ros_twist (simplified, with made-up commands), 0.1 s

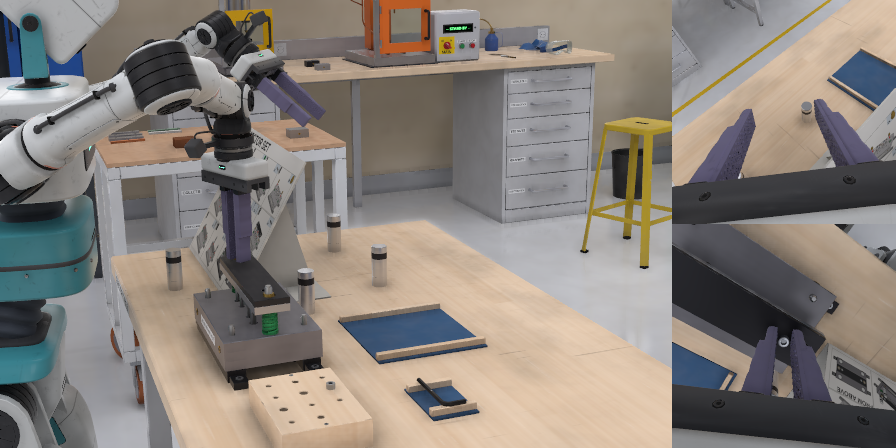R 385 -118 144, 0 0 -100, -54 84 0, 17. L 556 192 322, 67 -37 -64, -48 -88 0, 72. Base. Camera 307 -1744 636, 14 95 -27, 99 -16 -3

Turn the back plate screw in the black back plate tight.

right_twist: {linear: {x: 0.007, y: -0.006, z: -0.001}, angular: {x: 0.00, y: 0.00, z: 2.01}}
right_gripper: {position: 0.017}
left_twist: {linear: {x: 0.000, y: 0.000, z: 0.000}, angular: {x: 0.00, y: 0.00, z: 0.00}}
left_gripper: {position: 0.072}
cmd_vel: {linear: {x: 0.000, y: 0.000}, angular: {z: 0.00}}
